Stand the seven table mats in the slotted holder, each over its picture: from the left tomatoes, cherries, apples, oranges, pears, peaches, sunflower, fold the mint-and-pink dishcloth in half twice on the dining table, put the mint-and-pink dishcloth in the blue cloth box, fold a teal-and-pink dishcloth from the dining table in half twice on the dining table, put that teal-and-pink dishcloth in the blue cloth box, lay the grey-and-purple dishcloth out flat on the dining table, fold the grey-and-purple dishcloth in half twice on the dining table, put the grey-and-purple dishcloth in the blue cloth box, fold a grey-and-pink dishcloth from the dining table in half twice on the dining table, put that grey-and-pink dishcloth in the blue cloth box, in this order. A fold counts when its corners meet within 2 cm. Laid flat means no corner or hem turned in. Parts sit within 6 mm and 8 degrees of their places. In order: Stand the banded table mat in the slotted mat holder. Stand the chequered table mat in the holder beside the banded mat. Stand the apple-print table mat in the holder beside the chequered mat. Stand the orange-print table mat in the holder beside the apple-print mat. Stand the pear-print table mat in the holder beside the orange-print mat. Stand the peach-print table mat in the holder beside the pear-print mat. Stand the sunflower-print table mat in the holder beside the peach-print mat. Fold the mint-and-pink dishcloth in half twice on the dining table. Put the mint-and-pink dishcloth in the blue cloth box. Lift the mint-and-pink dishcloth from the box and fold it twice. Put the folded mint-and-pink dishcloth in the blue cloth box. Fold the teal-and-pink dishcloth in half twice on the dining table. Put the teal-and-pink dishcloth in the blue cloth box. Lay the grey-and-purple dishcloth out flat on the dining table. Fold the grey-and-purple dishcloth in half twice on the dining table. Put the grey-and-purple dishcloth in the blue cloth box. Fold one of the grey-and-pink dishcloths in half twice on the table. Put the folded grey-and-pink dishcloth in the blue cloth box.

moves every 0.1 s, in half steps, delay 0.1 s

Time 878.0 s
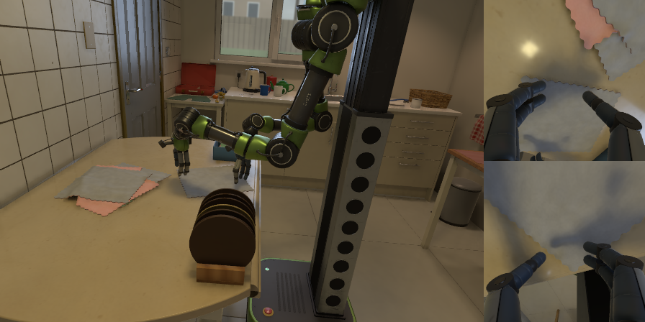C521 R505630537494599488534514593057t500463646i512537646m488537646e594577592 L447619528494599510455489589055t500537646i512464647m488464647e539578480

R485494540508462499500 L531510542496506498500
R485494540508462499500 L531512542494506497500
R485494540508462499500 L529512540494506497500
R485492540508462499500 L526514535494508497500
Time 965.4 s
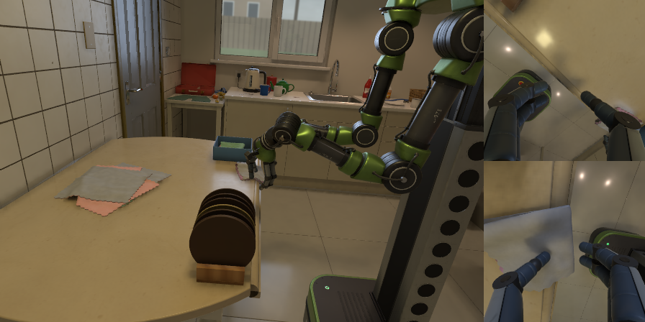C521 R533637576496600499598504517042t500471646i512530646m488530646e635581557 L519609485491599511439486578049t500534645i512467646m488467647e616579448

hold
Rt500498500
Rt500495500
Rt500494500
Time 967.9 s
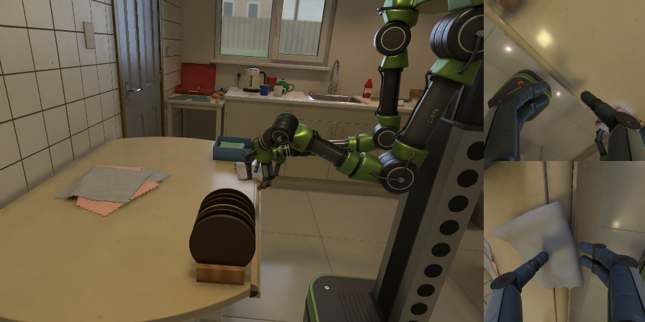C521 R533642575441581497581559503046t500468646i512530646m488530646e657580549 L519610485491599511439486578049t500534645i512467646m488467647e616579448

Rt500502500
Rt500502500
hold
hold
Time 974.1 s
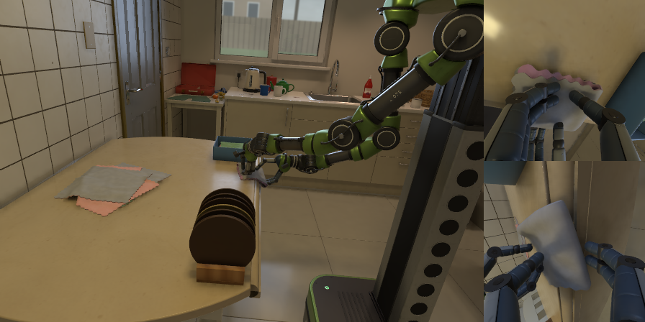C521 R533643575417556497556583502062t500460645i512539646m488539646e656580548 L512635570484591537463459583013t500515645i512485647m488485647e590562482

L508498499
hold
hold
hold
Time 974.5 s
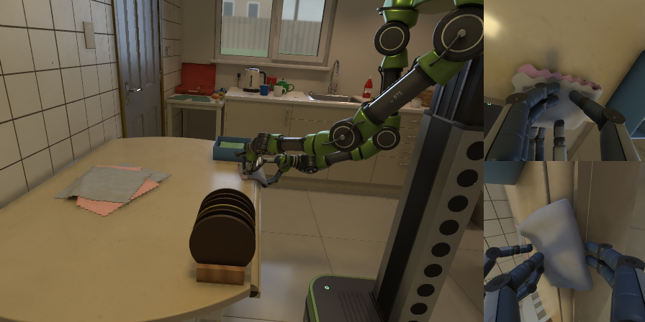C521 R533643575417556497556583502062t500460645i512539646m488539646e656580548 L513635570484591537463460584013t500515645i512485647m488485647e591562481

R500496498
R500492498500498502500 Li500498500
R498490498500496502500
R496486500502496502500
R494486499502496502500
R494484499500496504500 Li500498501
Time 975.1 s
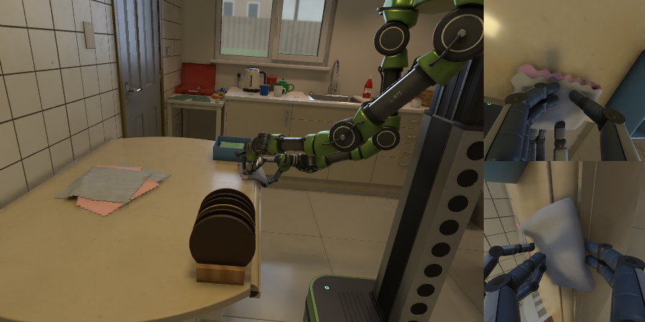C521 R533642575417555496555583503062t500460645i512539646m488539646e656580548 L513635570484591537463460584013t500515645i512485646m488485647e591562481

R496484500
R498482500499498506500
R498482500
R500484498501500506500
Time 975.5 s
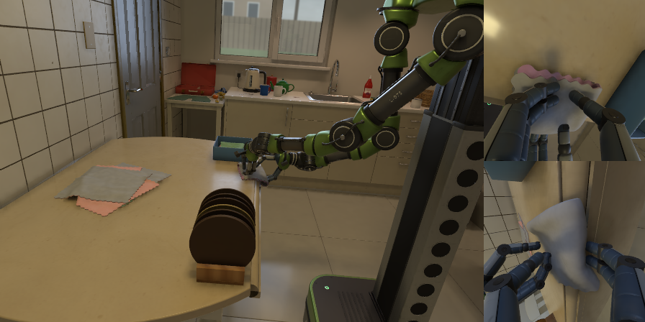C521 R532639575415553494553585504062t500460645i512539646m488539646e655580548 L513635570484591537463459583013t500515645i512485647m488485647e591562481

R498484498
R500484498500500504500
R498482500
R500482500500500504500 Lm500497500
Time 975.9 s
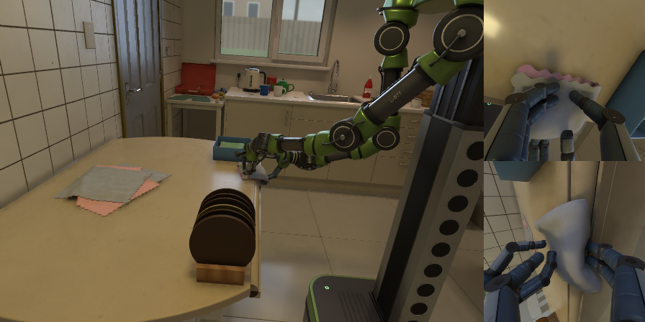C521 R531636575414551494551586504062t500460645i512539646m488539646e656580548 L513635570484591537463459583013t500515645i512485647m488485647e591562481

R498482500
R498484498 Li500499501
R496484498500500502500
R498484498 Lm500498501
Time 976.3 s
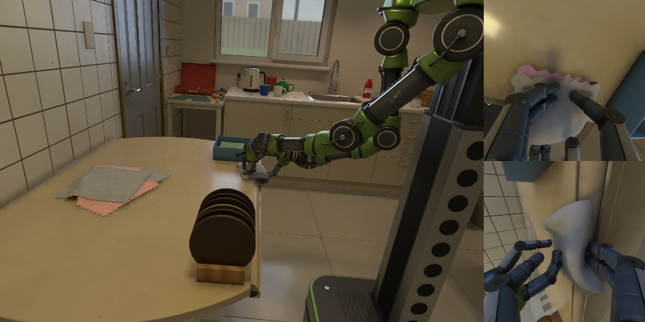C521 R531634576414550494550587503062t500460645i512539646m488539646e657580548 L513635570484591537463459583013t500515645i512485647m488485646e591562481

R498484498500500502500
R498484498500500502500
R498486500
R498488500
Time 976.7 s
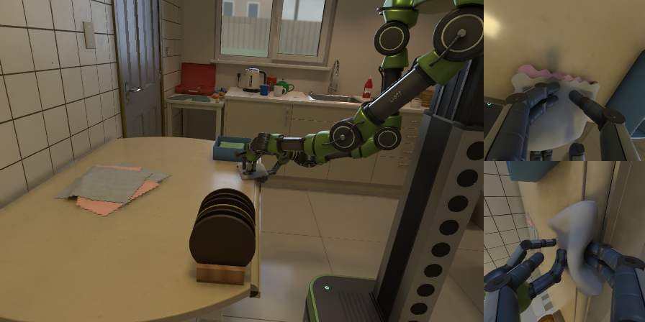C521 R530631576413549494549587503062t500460645i512539646m488539646e657579547 L513635570484591537463459583013t500515645i512485647m488485646e591562481

hold
R500496498 Li500498500
hold
hold
Lm500499501
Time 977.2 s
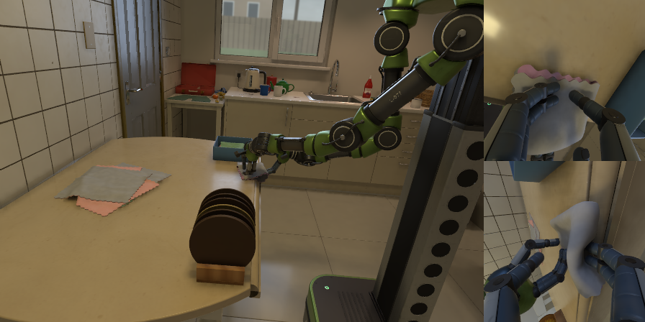C521 R530630576413549494549587503062t500460645i512539646m488539646e657579547 L513635570484591537463459583013t500515645i512485646m488485646e591562481

R502500498t500505500i500495500m500495500
R504504498
R506508499t500505500i500495500m500495500
R508510499t500505500i500495500m500495500
R508510499t500505500i500495500m500495500
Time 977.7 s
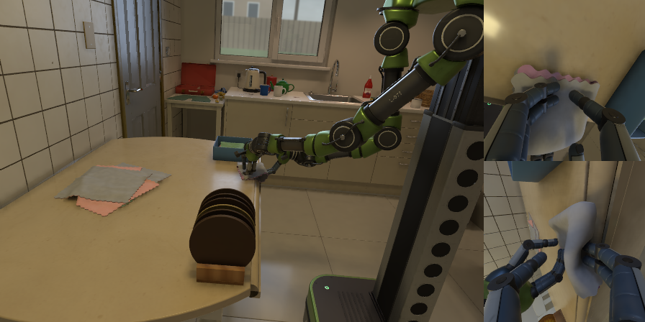C521 R530632576413549494549587503051t500466646i512534647m488534646e657579547 L513635570484591537463460583013t500515645i512485646m488485647e591562481

R506510499t500505500i500495500m500495500 Lm500498501
R506510499t500505500i500495500m500495500
R506508499t500505500i500495500m500495500
R508508499t500505500i500495500m500495500
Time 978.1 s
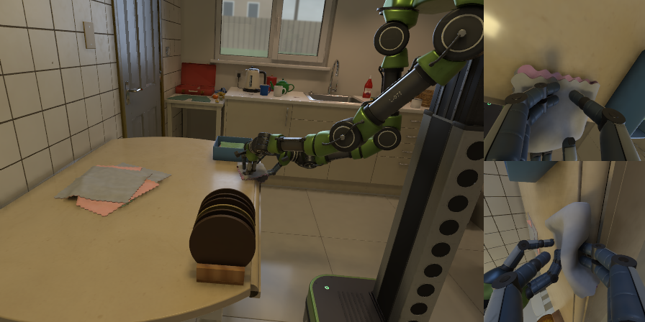C521 R531634576413549494549587503038t500472646i512527647m488527646e657579547 L513635570484591537463460583013t500515645i512485646m488485647e591562481

R508508499t500505500i500495500m500495500
R508508499t500505500i500495500m500495500
R506508499t500505500i500495500m500495500
R506508499t500505500i500495500m500495500
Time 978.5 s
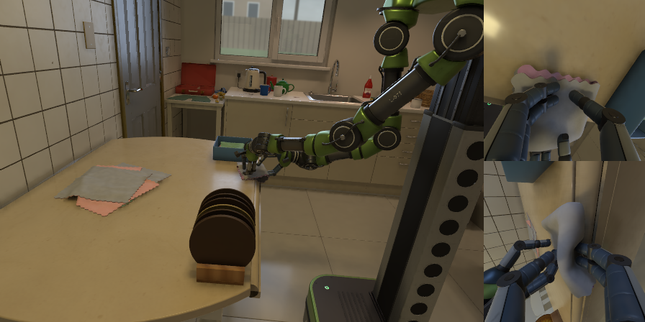C521 R532635576413549494549587503028t500478646i512522647m488523646e657579547 L513635570484591537463459583013t500515645i512485646m488485647e591562481

R504506498t500505500i500495500m500495500 Lm500498500
R504504498t500505500i500495500m500495500
R504502498t500505500i500495500m500495500
Rt500505500i500495500m500495500 Li500499501
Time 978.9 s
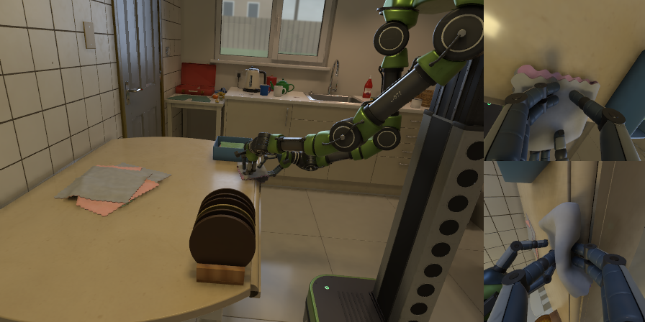C521 R533636576413549494549587503015t500484646i512516647m488516647e656580547 L513635570484591537463460583013t500515645i512485646m488485646e591562481

Rt500505500i500495500m500495500
Rt500505500i500495500m500495500
Rt500505500i500495500m500495500
Rt500506500i500494500m500495500
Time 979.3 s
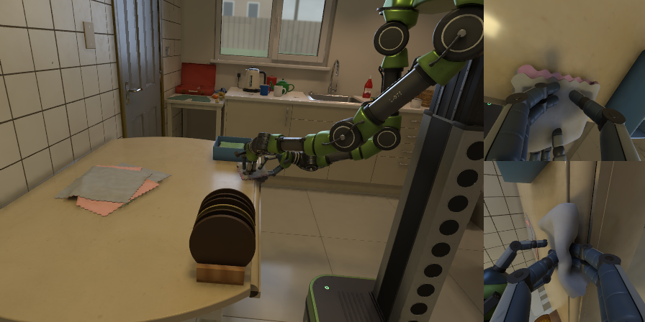C521 R533637576413549494549587503006t500489646i512511647m488512647e656580547 L513635570484591537463460583013t500515645i512485647m488485646e591562481

Rt500506500i500494500m500494500
Rt500507499i500493499m500494499
Rt500502499i500492499m500493499
Ri500496498m500492499
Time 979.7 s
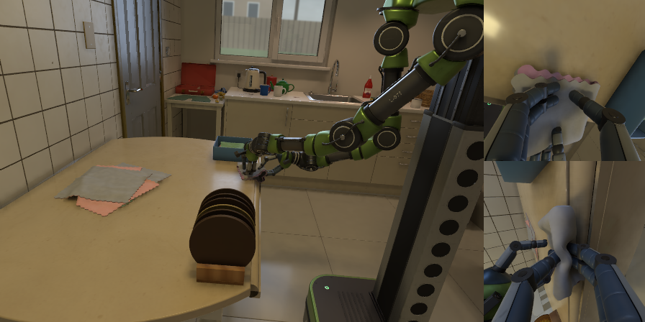C521 R533637576413549494549587503003t500489647i512510648m488510648e656580547 L513635570484591537463460583013t500515645i512485647m488485646e591562481

Rm500492499 Li500498500
Rt500504498m500491498
Rt500514494i500489496m500491495
Rt500523489i500482493m500485492
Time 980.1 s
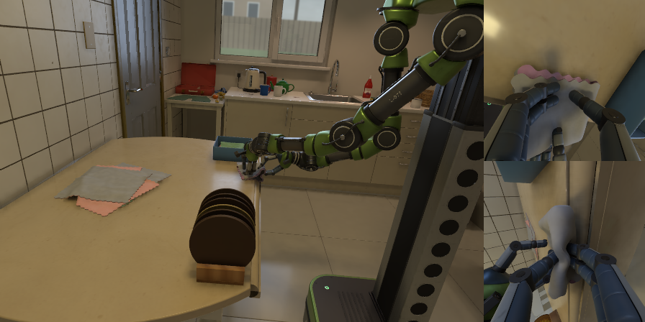C521 R533637576413549494549587503002t500488647i512508647m488507648e656580547 L513635570484591537463460583013t500515645i512485646m488485646e591562481

Rt500528484i500478489m500480488 Lm500499501
Rm500480489
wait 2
R498494498t500526486i500480490m500481490
R496490498t500516491i500489494m500490494
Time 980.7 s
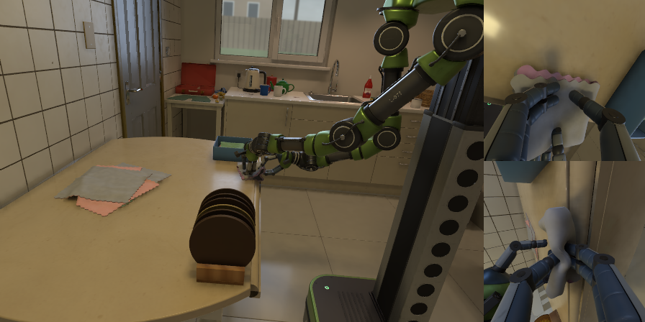C521 R533636576413549494549587503000t500490646i512507647m488507647e656580547 L513635570484591537463460583013t500515645i512485646m488485647e591562481

R494488497t500497497i500507498m500508498
R496486498t500483499i500519499m500519499
R496488500t500480500i500521500m500521500 Lm500498500
R496488500t500483501i500517501m500517501
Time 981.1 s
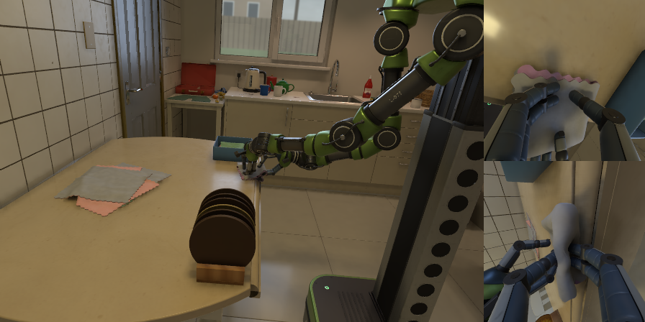C521 R532634576413549494549587503027t500477645i512521646m488521646e657579547 L513635570484591537463460583013t500515645i512485646m488485647e591562481

R496490500t500493500i500507500m500507500
R496488498t500499500m500502500 Li500499501
hold
R498494498
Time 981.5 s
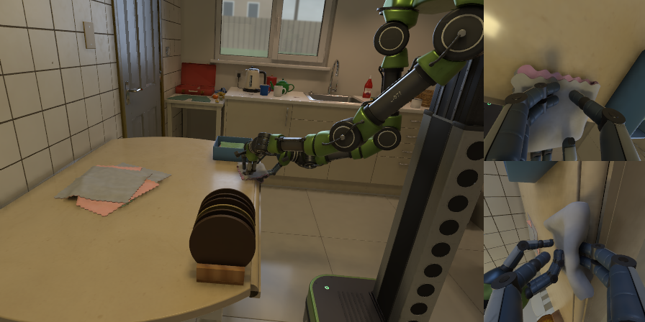C521 R531633576413549494549587503041t500470645i512529646m488528646e657579547 L513635570484591537463460583013t500515645i512485647m488485646e591562481

R500496502
R499496508
R500496514
R500496516
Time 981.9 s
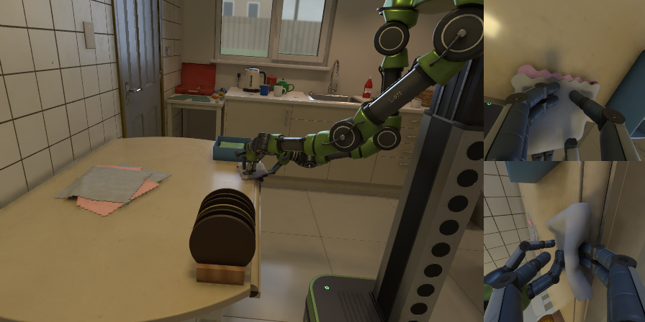C521 R531633577413549494549587503041t500471645i512529646m488528646e656580547 L513635570484591537463459583013t500515645i512485647m488485646e591562481

R500496516
R500496516
R500496514
R501496512
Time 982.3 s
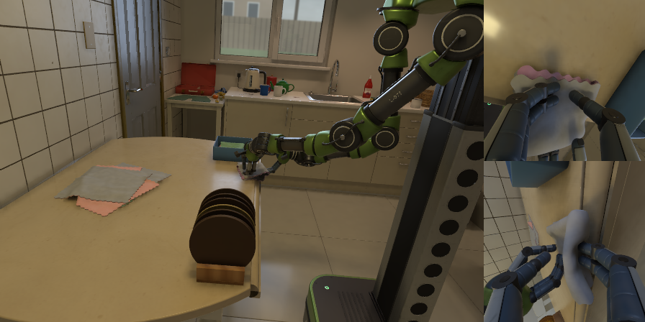C521 R531632580413549494549587503041t500471645i512528646m488528646e655580547 L513635570484591537463460583013t500515645i512485647m488485646e591562481

R502496504 Lm500499501
R501496494 Li500498500
R502498484
R502498480
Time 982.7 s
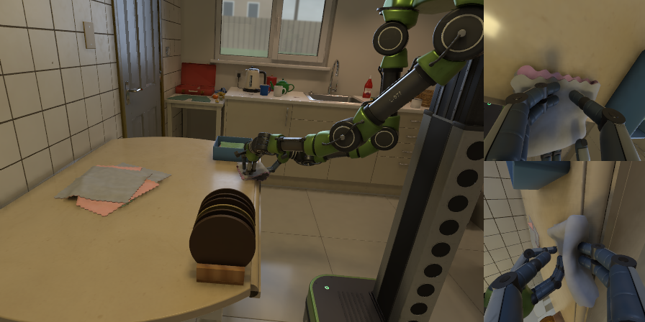C521 R531632580413549494549587503041t500471645i512528646m488528646e655580547 L513635570484591537463460583013t500515645i512485646m488485647e591562481

R503498478 Lm500498501
R503498478
R502498480
R504498482
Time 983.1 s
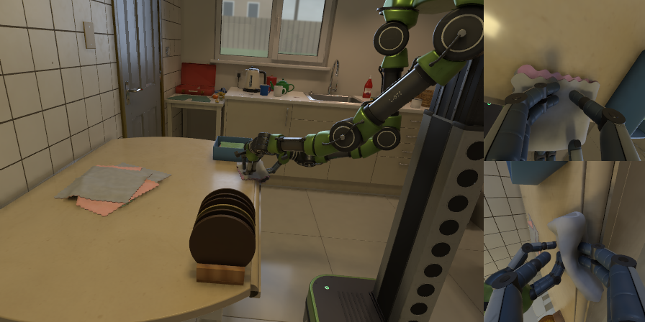C521 R531632577413549494549587503041t500471645i512528646m488528646e657579547 L513635570484591537463460583013t500515645i512485646m488485647e591562481

R504498486
R503498488
hold
Li500499501m500499500
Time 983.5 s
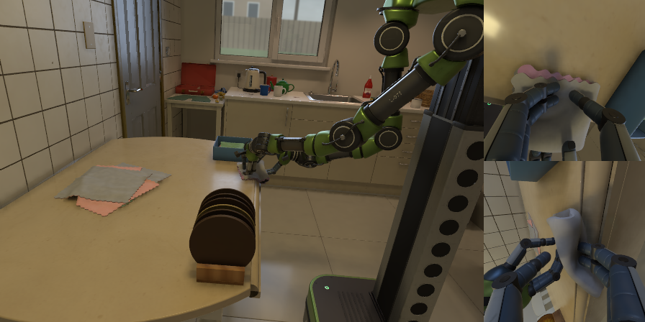C521 R531632575413549494549587503041t500471645i512528646m488528646e658579547 L513635570484591537463460583013t500515645i512485646m488485647e591562481

R500498498
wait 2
Lm500498500
hold
R502498498
R504498500
R506496501500500498500
R508496501 Li500498500
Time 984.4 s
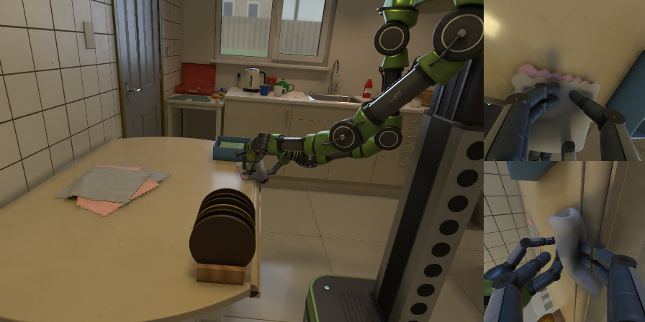C521 R531632575413549494549587503041t500471645i512528646m488528646e658579547 L513635570484591537463460583013t500515645i512485647m488485646e591562481

R510494501500500496500
R510494503500500496500
R510494503500500496500
R510494503500500496500 Lm500499501
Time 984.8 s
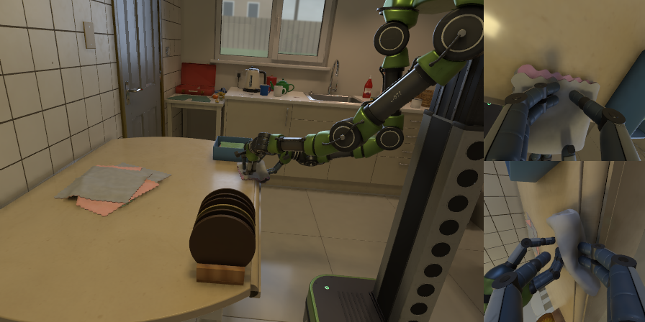C521 R533631576414551494551586503041t500471645i512528646m488528646e659579546 L513635570484591537463460583013t500515645i512485646m488485646e591562481

R508496501500500496500
R506496501
R504498498
hold
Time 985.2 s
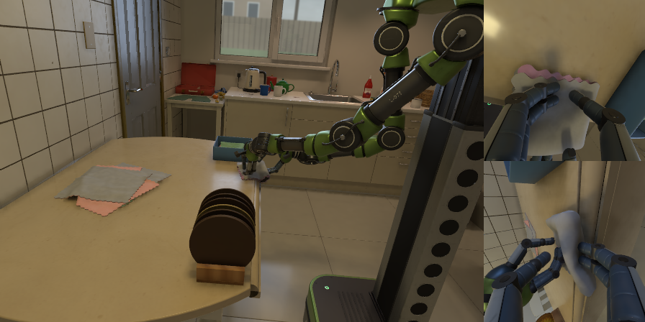C521 R534631576415553494552585503041t500471645i512528646m488528646e660579545 L513635570484591537463459583013t500515645i512485646m488485647e591562481

R502498498
hold
Li500499501
Rt500504500i500497500m500496500
R502504498t500505500i500496500 Lm500498501
R502508498i500496500m500496500
R504510498t500505500i500496500m500496500
R506510499t500505500i500496500m500496500 Li500498501
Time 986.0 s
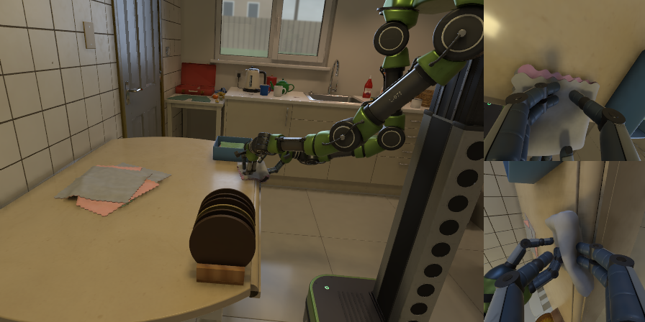C521 R534632576415552494552585503033t500475645i512525646m488525646e660579545 L513635570484591537463459583013t500515645i512485647m488485647e591562481

R506510499i500496500m500496500
R508508499t500505500i500496500m500496500
R506506499t500504500i500496500m500496500
R506506499t500504500i500496500m500496500 Lm500499500
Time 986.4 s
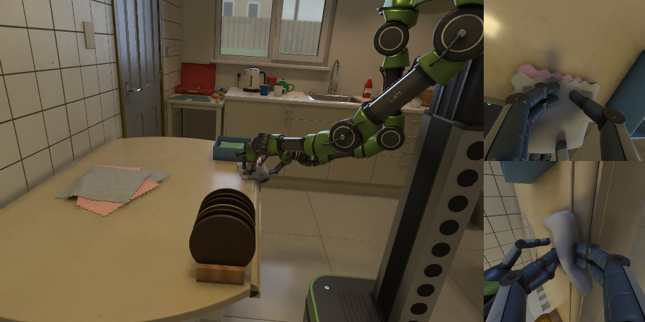C521 R535634576415553494552585503021t500482645i512520646m488520646e659579545 L513635570484591537463459583013t500515645i512485647m488485647e591562481

R506506499t500504500i500496500m500496500
R506504499t500504500i500496500m500496500
R504502498t500504500i500496500m500496500 Li500499500
Rt500505500i500496500m500496500
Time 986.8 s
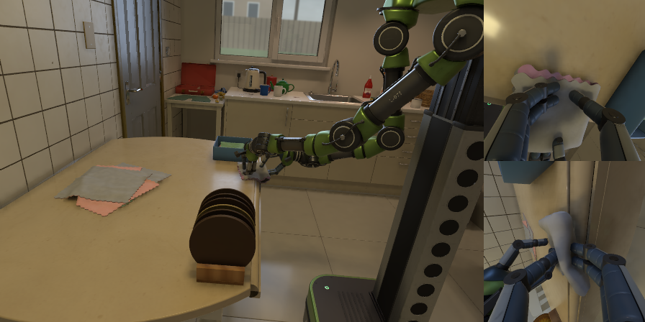C521 R535635576415552494552585503013t500486645i512516646m488516646e659579545 L513635570484591537463460584013t500515645i512485647m488485647e591562481

Rt500505500i500496500m500495500
Rt500505500i500496500m500495500 Li500498500
Rt500505500i500495500m500495500
Rt500506500i500495500m500494500
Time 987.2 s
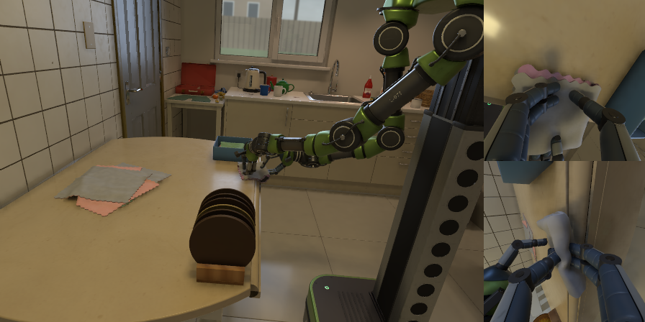C521 R536635576415553494552585503005t500490646i512513647m488512647e659579545 L513635570484591537463460584013t500515645i512485646m488485647e591562481

Rt500504499i500494499m500493499
Rt500501499i500493499m500492499
Ri500492499m500491499 Li500498501
Rm500496498
Ri500492499
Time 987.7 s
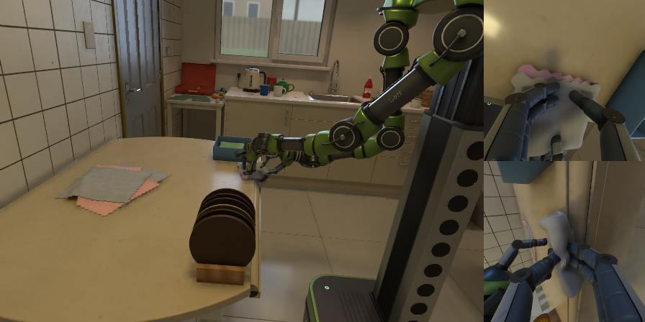C521 R536635576415553494552585503004t500488647i512509648m488509649e659579545 L513635570484591537463460584013t500515645i512485646m488485647e591562481

Ri500491499
Rt500510496i500492496m500490497 Lm500498501
Rt500519491i500486492m500483493
Rt500527485i500480488m500477489
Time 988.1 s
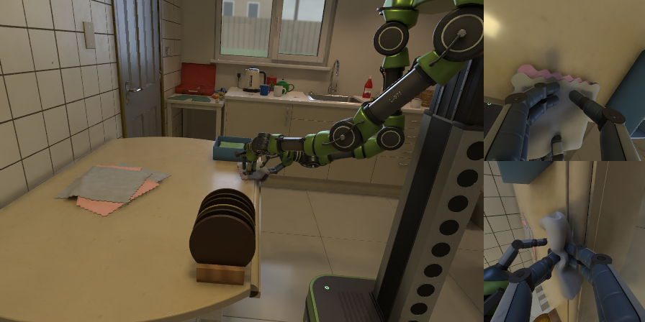C521 R536635576415553494552585503002t500488647i512507648m488507647e659579545 L513635570484591537463459583013t500515645i512485647m488485647e591562481

Rt500528484i500478488m500477488
Li500499501
hold
L502496496m500499500
L502490496
L500478496
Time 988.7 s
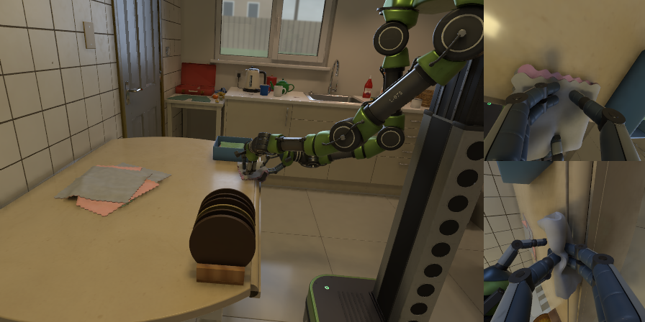C521 R536635576415553494552585503001t500489646i512507647m488507647e659579545 L513635570484591537463459583013t500515645i512485647m488485647e591563481

L499468490
L497454471498498500500m500501500
L496444447496494500500i500501499m500501500
L495436425494492497500
